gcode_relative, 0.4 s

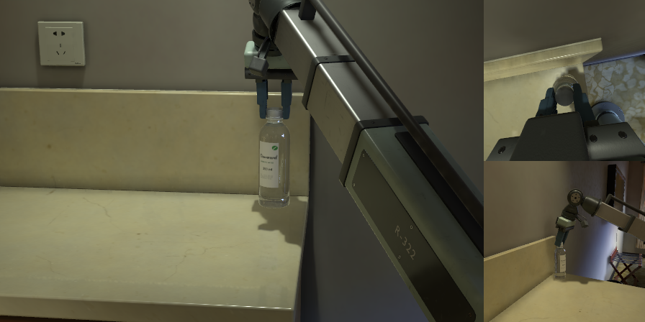R 360 -679 177, 0 -35 -94, -100 1 0, 29. Camera 255 667 442, 12 -96 -26, -99 -12 0

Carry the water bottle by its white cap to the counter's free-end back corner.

G91 G1 X0.1 Y0.0 Z-1.4 A0.0 B0.0 C0.0 S56.5
